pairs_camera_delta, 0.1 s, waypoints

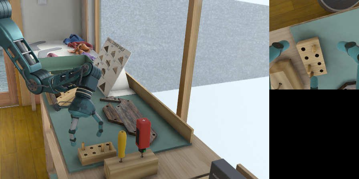R -201 173 1117, -4 92 39, 36 -35 86, 107, tips 0 -65 153, 52 30 153, -52 30 153. Base. Camera 725, 4 -92 -39

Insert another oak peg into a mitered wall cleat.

position x=+0 y=+3 z=+1 grip=-18 thumb thumb_x=+0 thumb_y=+7 thumb_z=+0 index index_x=-10 index_y=-6 index_z=+0 middle middle_x=+10 middle_y=-6 middle_z=+0 | base forward=+0 left=+0 turn_left=+0.0
